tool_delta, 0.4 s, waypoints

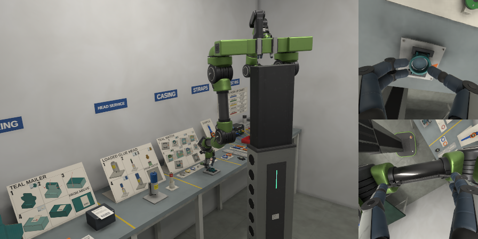R 595 21 1872, 0 100 0, -24 0 97, 126, tips 0 -75 146, 12 74 147, -12 74 147. L 193 832 1897, 2 100 3, 60 -4 80, 34, tips 0 26 129, 12 -25 131, -12 -25 131. Base. Camera 1673, -1 23 97, 100 6 0

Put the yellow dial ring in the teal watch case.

R501500500 L635414493501499514499t500499500i500501500m500500500 B500500500
